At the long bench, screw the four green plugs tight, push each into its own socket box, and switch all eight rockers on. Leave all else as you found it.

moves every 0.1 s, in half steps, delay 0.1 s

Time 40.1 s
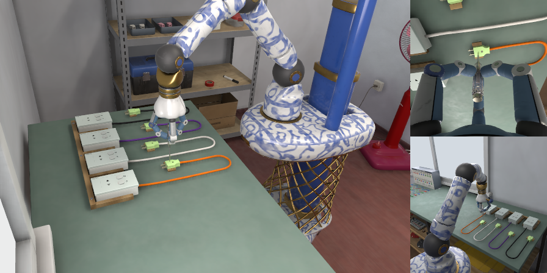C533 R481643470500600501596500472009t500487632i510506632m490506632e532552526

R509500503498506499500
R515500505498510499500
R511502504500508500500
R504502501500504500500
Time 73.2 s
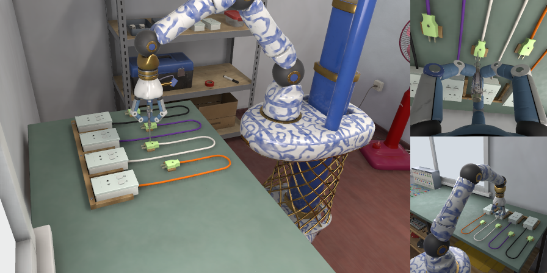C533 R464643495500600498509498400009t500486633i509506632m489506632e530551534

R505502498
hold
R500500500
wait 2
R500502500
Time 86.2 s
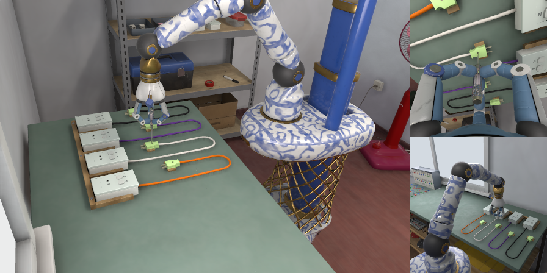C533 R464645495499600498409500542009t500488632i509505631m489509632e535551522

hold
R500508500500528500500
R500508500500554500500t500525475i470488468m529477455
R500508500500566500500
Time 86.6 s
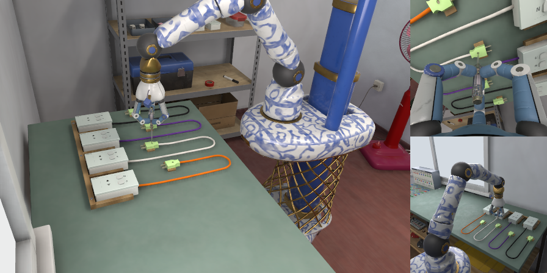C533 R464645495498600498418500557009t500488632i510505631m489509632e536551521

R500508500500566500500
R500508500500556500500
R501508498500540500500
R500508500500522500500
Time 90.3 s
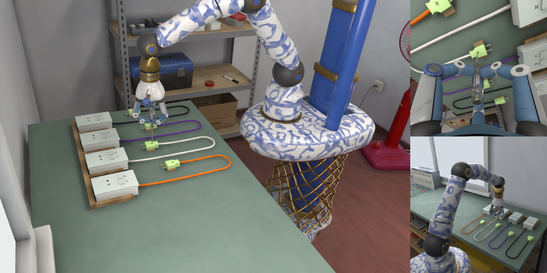C533 R464644495499600497413500548008t500487632i508506631m489506631e536550522

R499484508500414500500
R497488516501394498500t500513491i488491489m516488485
R496490522501390498500t500514490i486490487m518487483
R493494527501388498500t500516489i484489485m520487481
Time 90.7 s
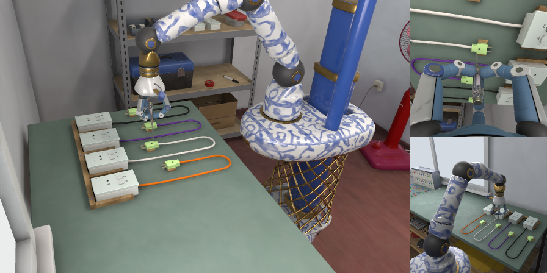C533 R464641498501600497402500482008t500487632i508506631m489506631e534550527

R493494532501388498500
R491496537500388500500
R492496542498388499500
R491498544501390498500
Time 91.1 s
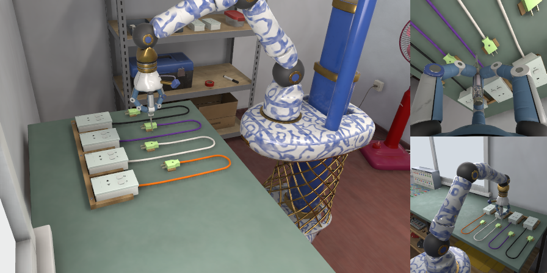C533 R462640505502600499445500416008t500487632i508506631m489506631e532550534

R489498545501390498500
R488500547500388500500
R488500547500386500500
R489500545500386500500
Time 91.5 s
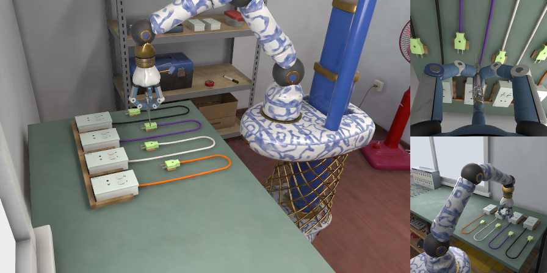C533 R460640514503600501512500401008t500487632i508506631m489506631e530550539

R489502543501388498500
R491502539500390500500
R490502535500388500500
R492504529500388500500
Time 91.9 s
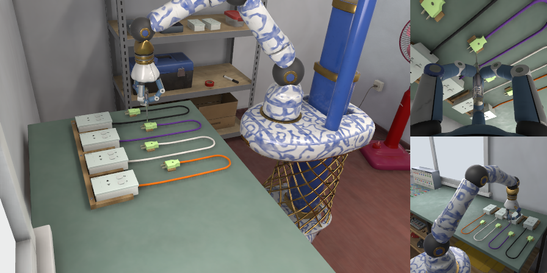C533 R457640523501600503586500448008t500487632i508506631m489506631e529551548

R493506525502390501500t499515489i485488485m520486480
R496508518500396500500
R496512511500400500500e490510541
R498510506500428500500e490514541
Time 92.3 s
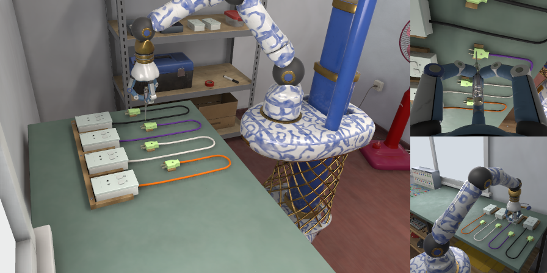C533 R456642527499600503598500522008t500487632i508506631m489506631e527553555

hold
R501500498500494500500
hold
hold
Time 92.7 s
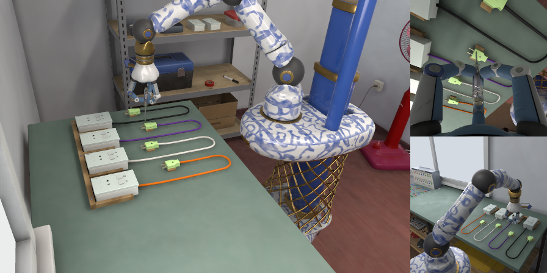C533 R456643527499600503593500536008t500487632i508506631m489506631e527554558

R501498498499500497500
R502498494500500494500
R503500492501500490500
R503500491501500490500t499516489i486488486
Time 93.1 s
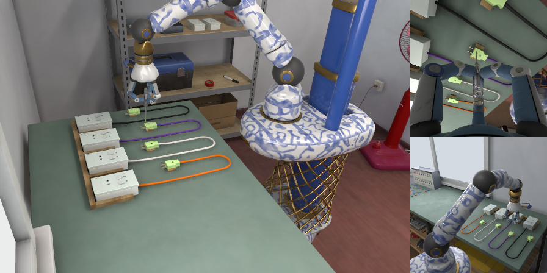C533 R457643526503600503593496535008t500487632i508506631m489506631e525555557

R503500492501500492500
hold
hold
hold
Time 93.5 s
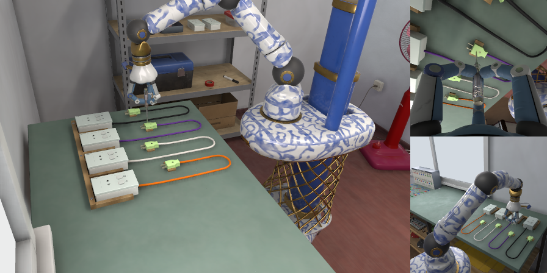C533 R457643525506600504593493536008t500487632i508506631m489506631e523556557

R511502504
R521504507501500503500t499515489i486487486m521486479e514488515
R517504506e510494519
Re502502513
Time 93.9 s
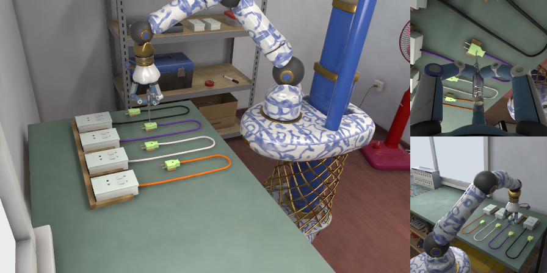C533 R460644527505600504593494535008t500487632i508506631m489506631e525555559

R500502500
R500500500
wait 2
R500502500
R500504500
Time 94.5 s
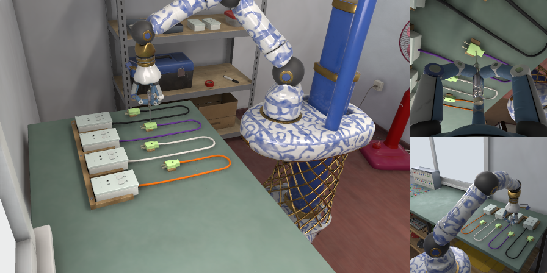C533 R460644527505600504593494535008t500487632i508506631m489506631e525556560

R500506500
R500508500
hold
hold
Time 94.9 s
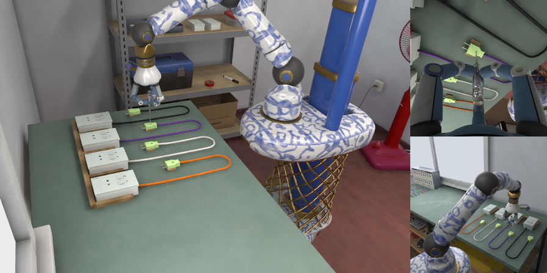C533 R460645527505600504593494535008t500487632i508506631m489506631e524556560

R500502500
hold
R500502500500506500500t499515489i487487487
R501504498500544500500
R501506498500584500500
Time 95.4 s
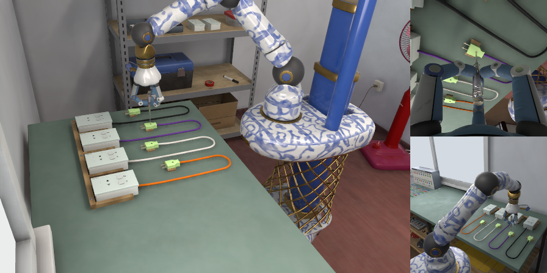C533 R460645527505600504595494531008t500487632i508506631m489506631e524556559

R500506500500606500500
R500506500500612500500
R500506500500612500500
R500506500500612500500
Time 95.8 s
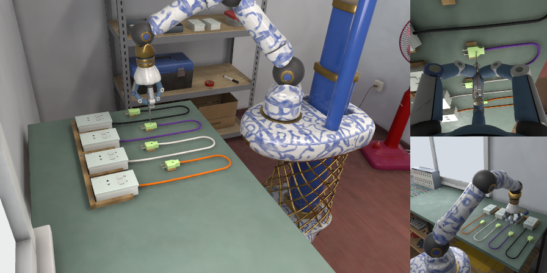C533 R460645526506600499591494459008t500487631i509505631m489507631e526554555

R500506500500610500500
R500506500500612500500
R500504500500612500500
R500506500500612500500
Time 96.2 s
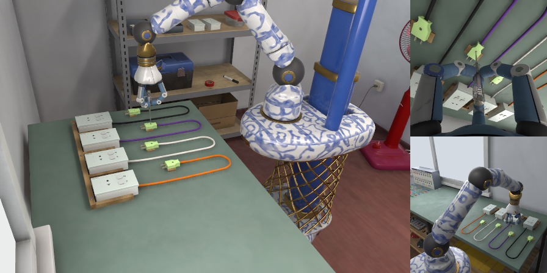C533 R460645526504600495544494410008t500487631i509505631m489507631e528552553

R500506500500612500500
R500504500500612500500
R500504500500612500500
R500504500500612500500
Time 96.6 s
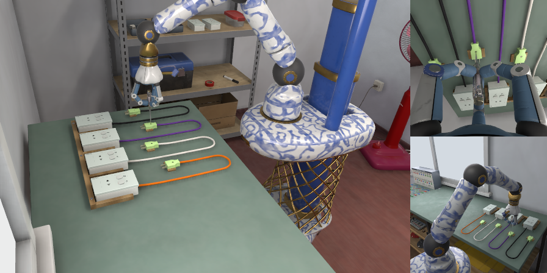C533 R459645526499600494466494406008t500487631i509505631m489507631e531549548

R500504500500610500500
R502504501500604500500
R500504500500568500500
hold
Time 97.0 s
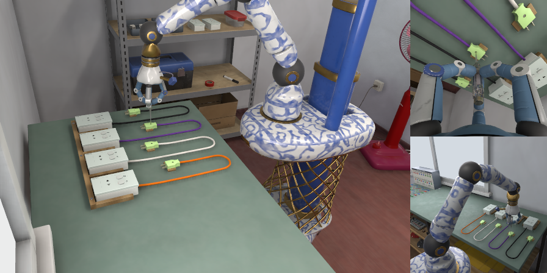C533 R459645526495600496410494457008t500487631i509505631m489507631e534547542

Rt499515490i487489487m520485478
hold
R502504501498508499500
R502504501498546499500
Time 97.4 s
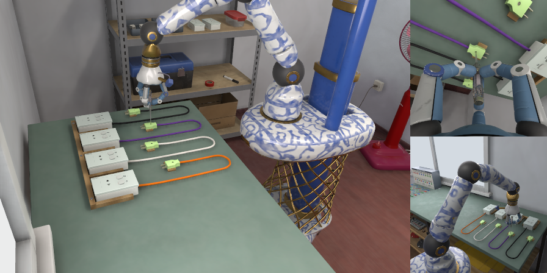C533 R459645526494600497406494468008t500487631i509505631m489507631e534547541

R500504500500584500500
R500504500500606500500
R500504500500612500500
R502504501500612500500
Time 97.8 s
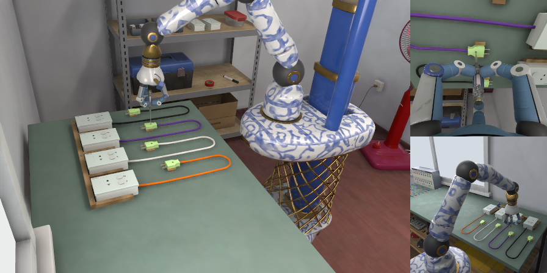C533 R459645526493600500404493526008t500487631i509505631m489507631e535547536

R501504498500610500500
R501504498500612500500
R500504500500612500500
R500504500500612500500e493508476
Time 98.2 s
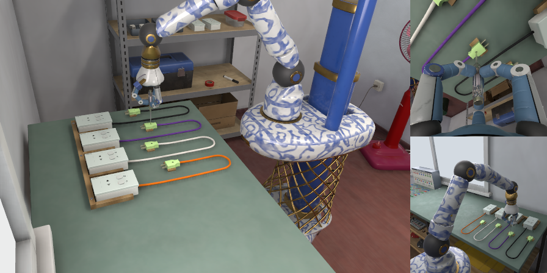C533 R459645526496600505451494587008t500487631i509505631m489507631e535549530

R501504498499612502500
R501504498501612503500
R501504498502612501500
R501504498500612500500
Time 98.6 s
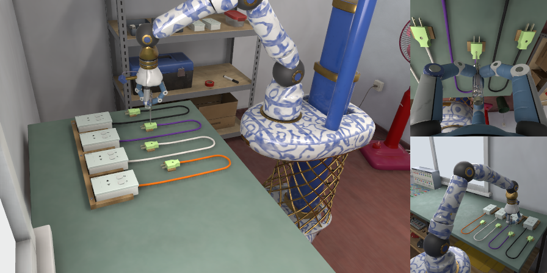C533 R459645526500600507528494596008t500487631i509505631m489507631e533551525

R500504500499610502500
R500504500499612502500
R500504500500606500500
R501504498500568500500
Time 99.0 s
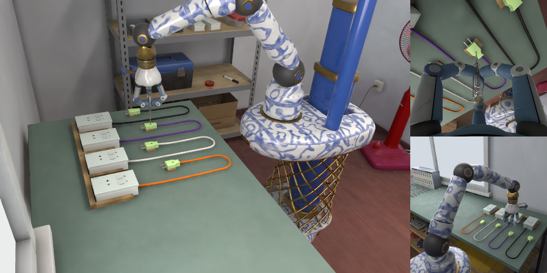C533 R460645526504600505583494556008t500487631i509505631m489507631e532553521

R501502498
hold
Rt499515490m520484477
hold
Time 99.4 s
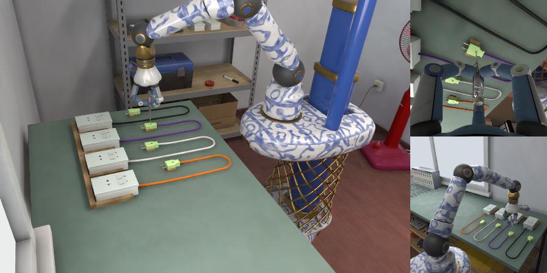C533 R460645526505600503595494529008t500487631i509505631m489507631e532554519

R500494500
R498488499500494500500
R495486496500458500500
R490492492501418498500
R486500491501396498500
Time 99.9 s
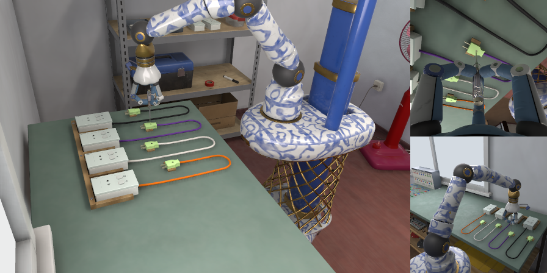C533 R459643525504600505588494547008t500487631i509505631m489507631e532553521

R487504489500398500500
R492502493498434499500
Rt499515490i487490488
R500500500500496500500
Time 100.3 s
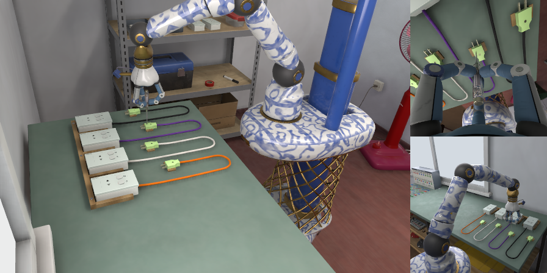C533 R457644524502600506547494588008t500487631i509505631m489507631e531553523

hold
R500500500500494500500t499515491
R499498502500456500500t499515491
R499496504501414498500t499515490
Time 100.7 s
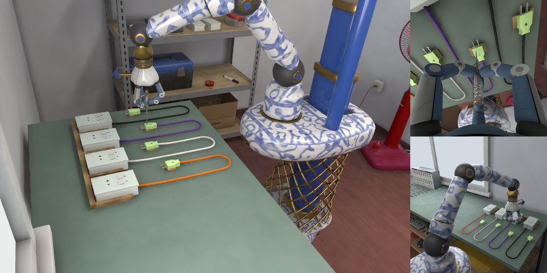C533 R457644524501600507543493590008t500487632i509505631m489507631e532552524

R500496506501392498500t499515490
R500500506501388498500
R500502506501388498500t499515490m520483476
R501502504501396498500t499515490
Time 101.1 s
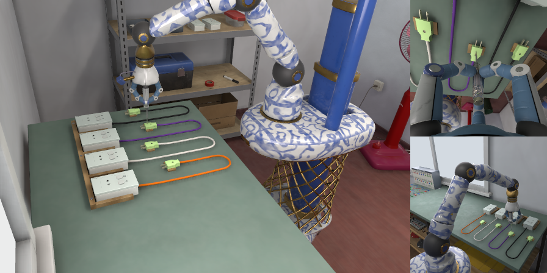C533 R457644525497600507468493594008t500487632i509505631m489507631e533550529

R499502502500432500500t499515490
R500500500t499515490
Rt499515490
Rt499515491m520483477
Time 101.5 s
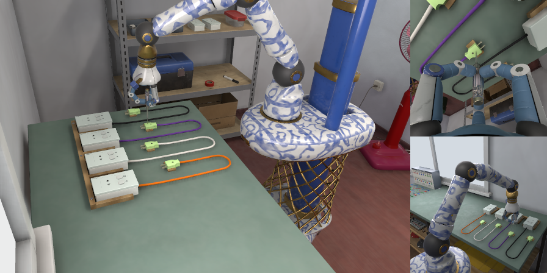C533 R456644525494600505434492574008t500487632i509505631m489506631e534549532

R500500500500494500500t499515491
R500498500501464498500t499515490i488490488
R502496501501430498500t499515490m521483476
R502496501500414500500
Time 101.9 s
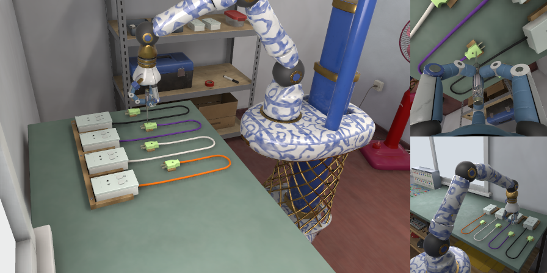C533 R456644525494600504422493562008t500487632i509505631m489506631e534548533

R503498499500410500500t499515490m520483476
R501500498501408498500t499515491m520483477
R501500498499408497500t499515491
R500502500498410499500t499515490m520483476
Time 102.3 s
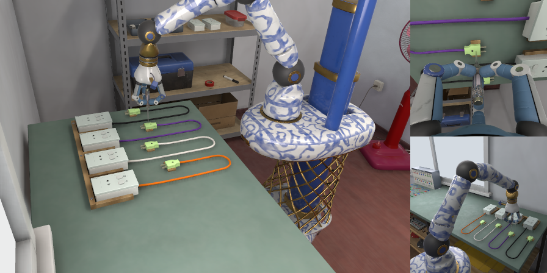C533 R457643525493600500400493502008t500487632i509505631m489506631e534547539

R502502501500416500500t499515490
R502502501500446500500t499515490i488491489
Rt499515490
Rt499515490
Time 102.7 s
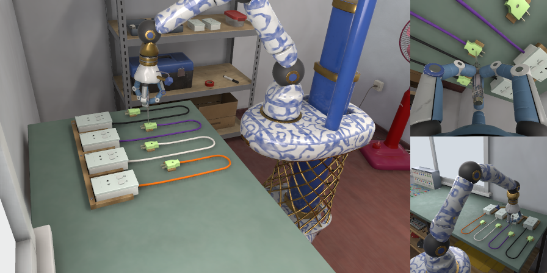C533 R457644525494600497410493456008t500487632i509505631m489506631e533548542

Rt499515490
R501498498500494500500t499515490
R503498497500456500500t499515490
R506496496500416500500t499515490
